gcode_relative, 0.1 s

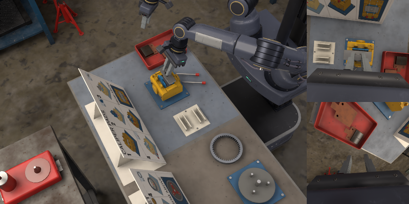R 498 -330 169, 30 1 -96, 75 61 24, 34. L 540 -56 164, 37 0 -93, 1 -100 0, 17. Base. Camera 915 702 1367, -18 -47 -86, -88 47 -7

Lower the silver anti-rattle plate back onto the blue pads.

T1 G91 G1 X-0.3 Y-3.3 Z0.1 A0.1 B-0.2 C-0.7 S34.5
T2 G91 G1 X0.6 Y-2.9 Z-0.5 A0.0 B0.0 C0.0 S0.4
